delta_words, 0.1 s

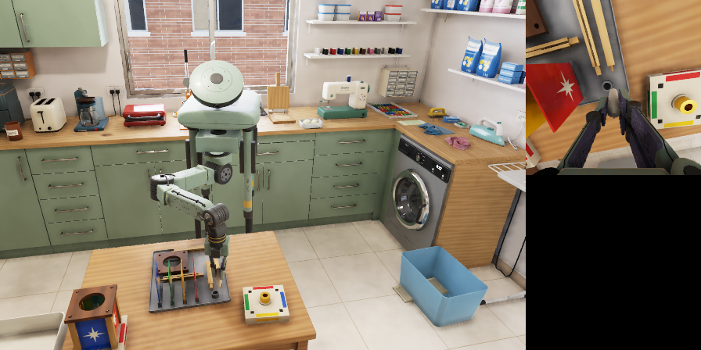R -146 930 1094, 0 100 0, 100 0 -3, 16. Base. Camera 1803, 1 43 90, 100 -2 0

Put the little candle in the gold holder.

R right 36 up 8 near 9 tipaway 0 close 5 B500500500
